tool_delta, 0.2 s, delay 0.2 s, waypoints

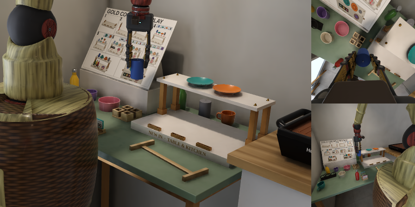R -44 428 1736, -1 100 0, 99 1 -13, 46. Base. Camera 635, 2 32 95, 100 -5 0

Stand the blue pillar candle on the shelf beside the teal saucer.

R531616461498500499495 B500500501
